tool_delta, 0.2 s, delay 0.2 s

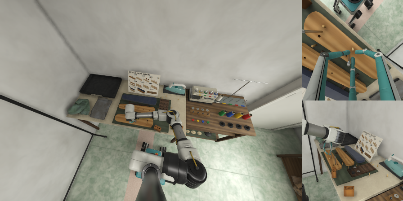R -194 1091 366, -3 100 -1, -100 -3 0, 18, tips 0 -15 199, 14 8 199, -13 8 199. Base. Camera 1994, 0 87 49, 100 0 0

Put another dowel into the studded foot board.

R484465415502501489501t500500500i500500500m500500500 B500500500
